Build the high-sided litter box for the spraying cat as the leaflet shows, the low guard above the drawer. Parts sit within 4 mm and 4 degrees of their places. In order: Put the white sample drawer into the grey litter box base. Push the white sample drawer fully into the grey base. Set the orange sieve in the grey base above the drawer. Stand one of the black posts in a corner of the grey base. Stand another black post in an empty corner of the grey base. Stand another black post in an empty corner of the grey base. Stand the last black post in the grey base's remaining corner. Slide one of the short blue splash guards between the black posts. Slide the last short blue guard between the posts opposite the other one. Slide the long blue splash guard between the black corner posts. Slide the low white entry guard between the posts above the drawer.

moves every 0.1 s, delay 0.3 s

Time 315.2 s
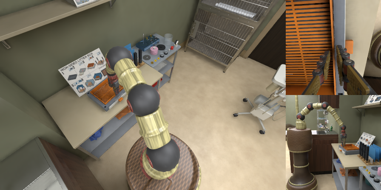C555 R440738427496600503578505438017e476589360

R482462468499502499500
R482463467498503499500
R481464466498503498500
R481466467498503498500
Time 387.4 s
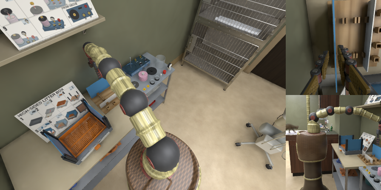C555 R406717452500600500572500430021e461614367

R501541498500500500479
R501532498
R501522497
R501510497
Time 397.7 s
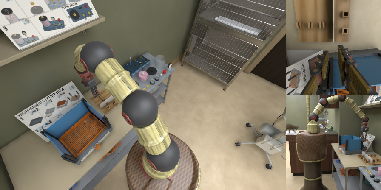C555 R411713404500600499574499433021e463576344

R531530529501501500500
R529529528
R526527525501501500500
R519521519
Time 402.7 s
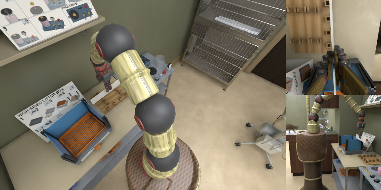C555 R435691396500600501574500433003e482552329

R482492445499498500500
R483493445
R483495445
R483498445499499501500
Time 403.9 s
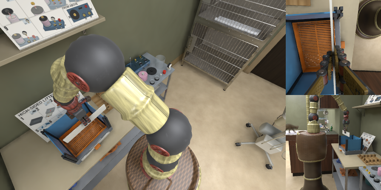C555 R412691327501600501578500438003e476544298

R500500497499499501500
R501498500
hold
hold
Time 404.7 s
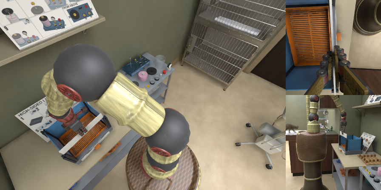C555 R410694321500600500579500438003e474545296

R502499500
hold
hold
R501501500
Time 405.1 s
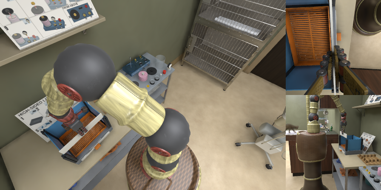C555 R410694321500600500579500438003e474545296

R500505500500501500500
R500508499
R501508500
R502508500
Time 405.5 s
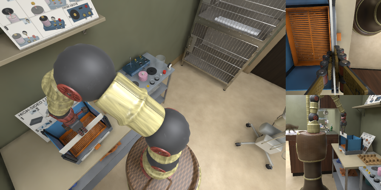C555 R410695321500600500579500438003e473546297

R502510500
R502517500
R502525500
R502535500
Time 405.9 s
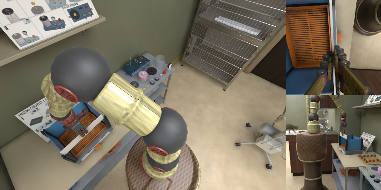C555 R410700321500600500578500438003e470548298

R501541501
R501544500
R501544500
R502542500
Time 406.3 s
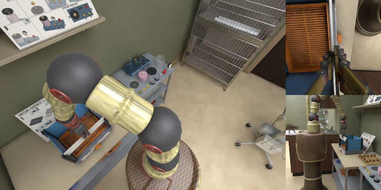C555 R410715321501600500578499438003e461557301

R502539500
R502530500
R502520500
R502508500
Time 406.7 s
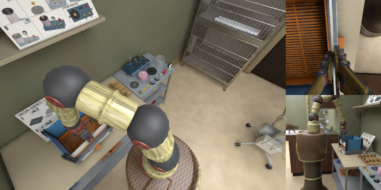C555 R410732321501600500578499438003e451570305

R502501500
hold
Re490501502
hold
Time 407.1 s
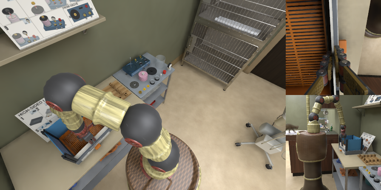C555 R411740321500600500578500438003e448574306

hold
R502499500500500500515
R502500500
hold
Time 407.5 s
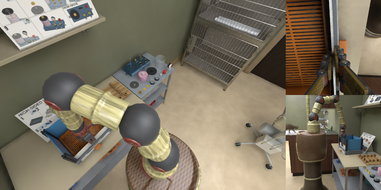C555 R410740321500600500578500438003e447574306

hold
hold
hold
hold
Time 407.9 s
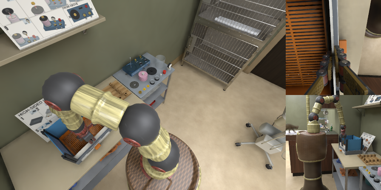C555 R410740321500600500578500438003e447574307

R501497500
R501489500
R502479500
R503470500
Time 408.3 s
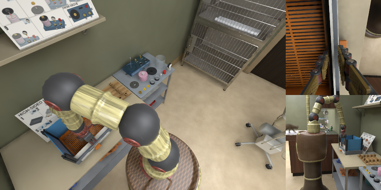C555 R410741321500600500578500438021e447574307

R506465502500500500540
R515464506500500500540
R525465511500500500540
R533464514500500499540
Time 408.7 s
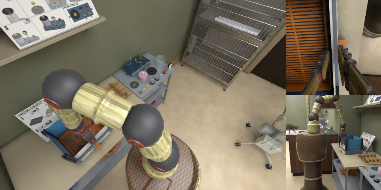C555 R412730321500600500578500438021e453565304

R536463514500500499540
R537464514500500499540
R537465515500500499540
R537465516500500499535
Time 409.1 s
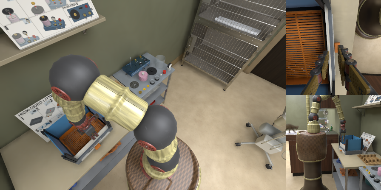C555 R422716325500600500578500438024e468553304

R538466517
R537470518
R534476519500500499540e526485497
R527483516500500499540
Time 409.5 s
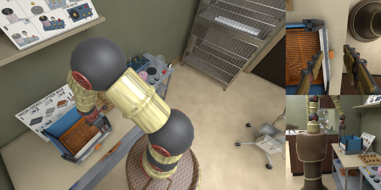C555 R437702332500600500578500438057e485542301

R518489512501500499540
R510495506501500499540
R504497502500500499540
R502499500500500499533
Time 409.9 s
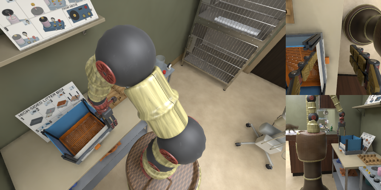C555 R449693339500600500578500438090e494538300

R501499500
hold
hold
hold
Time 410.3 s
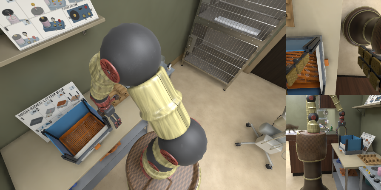C555 R451693340501600500578499438120e495538300

hold
hold
hold
hold
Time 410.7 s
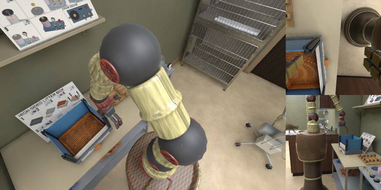C555 R450693339501600500578499438132e495538300

hold
hold
hold
hold
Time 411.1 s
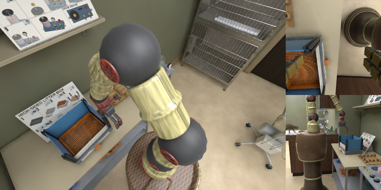C555 R450693340501600500578499438132e495538300

hold
hold
hold
hold
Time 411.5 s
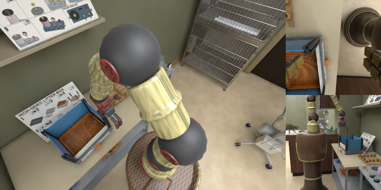C555 R450693340501600500578499438132e495538300

done
